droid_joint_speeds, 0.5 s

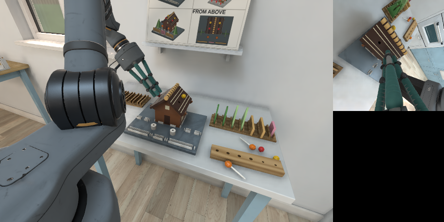R joints 0 -33 37 94 -60 91 18, 549 29 964, -1 -64 -76, 8 -76 64, 17. Torso joints 734. Base. Camera 48 -207 1248, 77 29 -56, 36 -93 1

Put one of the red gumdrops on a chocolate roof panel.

[0.02, -0.01, 0.01, 0.02, 0.01, -0.05, 0.03, 0.90, 0.000, 0.000, 0.000, 0.000]
